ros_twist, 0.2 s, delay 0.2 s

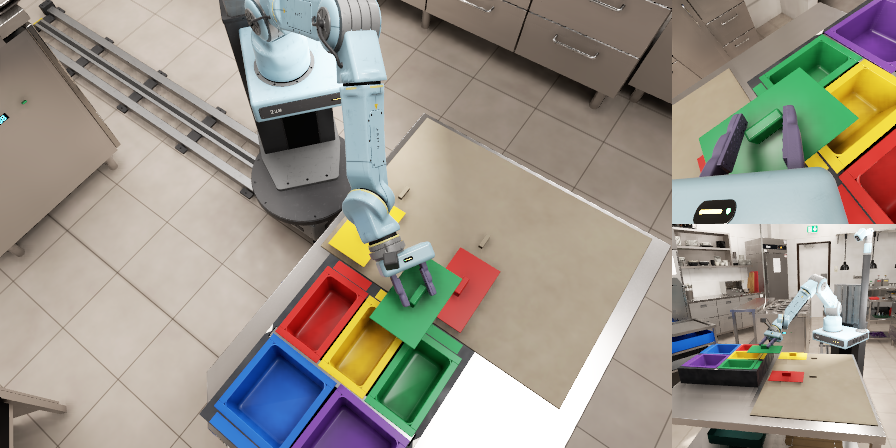R 818 132 162, 90 18 -41, 19 -98 1, 44. Camera 1095 -10 1081, -45 4 -89, 20 98 -6

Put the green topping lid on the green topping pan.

twist: {linear: {x: 0.163, y: -0.050, z: -0.004}, angular: {x: 0.00, y: 0.00, z: 0.00}}
gripper: {position: 0.034}
